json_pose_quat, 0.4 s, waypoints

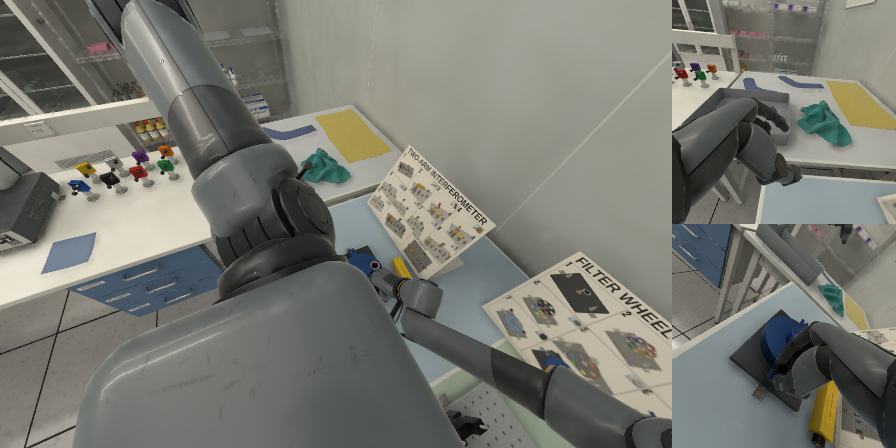R 307 251 58, -1 0 -100, -12 99 0, 13, tips 17 33 123, 25 62 125, 6 61 124, -13 41 64. L 217 646 225, 61 22 -76, 34 -94 -1, 37, tips 17 -9 124, 27 -83 125, 6 -44 75, -13 -40 66. Base. Head 66 53. Camera 81 68 760, 25 55 -79, 91 -41 0
{"right": {"position": [0.307, 0.251, 0.058], "rotation": [0.003, 0.059, -0.998, 0.001], "gripper": 0.013, "thumb": [0.017, 0.033, 0.123], "index": [0.025, 0.062, 0.125], "middle": [0.006, 0.061, 0.124], "ring": [-0.013, 0.041, 0.064]}, "left": {"position": [0.217, 0.646, 0.225], "rotation": [0.062, -0.925, -0.159, -0.338], "gripper": 0.037, "thumb": [0.017, -0.009, 0.124], "index": [0.027, -0.083, 0.125], "middle": [0.006, -0.044, 0.075], "ring": [-0.013, -0.040, 0.066]}, "base": [0.000, 0.000, 0.000], "head": [1.150, 0.918]}

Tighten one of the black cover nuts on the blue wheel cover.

{"right": {"position": [0.307, 0.253, 0.058], "rotation": [0.004, -0.192, -0.981, 0.002], "gripper": 0.000, "thumb": [0.019, 0.052, 0.116], "index": [0.024, 0.054, 0.121], "middle": [0.006, 0.053, 0.121], "ring": [-0.013, 0.041, 0.059]}, "left": {"gripper": 0.039, "thumb": [0.017, -0.010, 0.124], "ring": [-0.013, -0.041, 0.066]}, "base": [0.000, 0.000, -0.001]}
